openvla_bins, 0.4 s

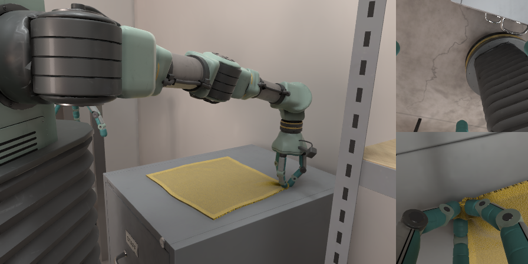R 253 141 942, -2 97 26, -99 -5 13, 8, tips 0 -11 148, 11 5 148, -13 6 148. L -338 -5 913, -1 97 26, 98 7 -20, 142, tips 0 82 147, 71 -41 147, -71 -41 147. Camera 394, 1 -97 -26

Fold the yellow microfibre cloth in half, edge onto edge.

112 107 124 129 98 121 77 128 152 109 103 114 100 155 112 100 128 128 128 128 128 128 255 128 128 128 128 128 128 128 128 128
